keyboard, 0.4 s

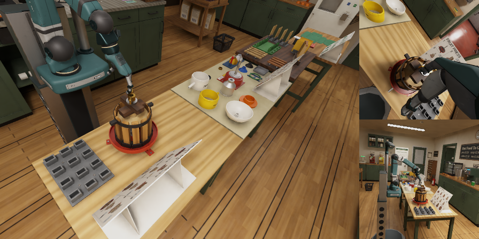R -199 484 671, -30 94 17, 82 34 -46, 96, tips 15 -12 123, 21 102 125, 3 106 125. Base. Camera 1585, 10 71 70, 99 -13 0

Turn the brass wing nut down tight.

> d41 f1 s28 e1 middle 1 0 0
